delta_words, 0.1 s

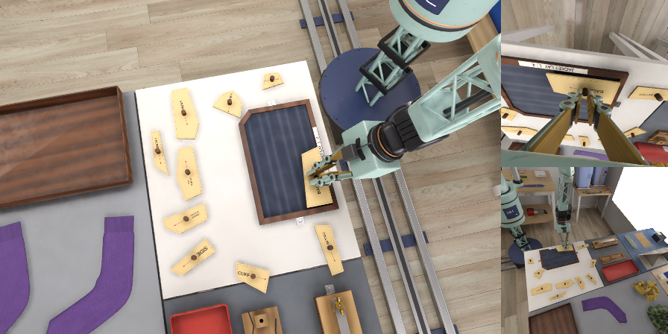R 203 975 251, -45 89 -9, 19 0 -98, 13. Base. Camera 1033, 2 96 27, 100 -2 0

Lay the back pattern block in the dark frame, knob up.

R down 1 tipaway 0 close 12 B500500500
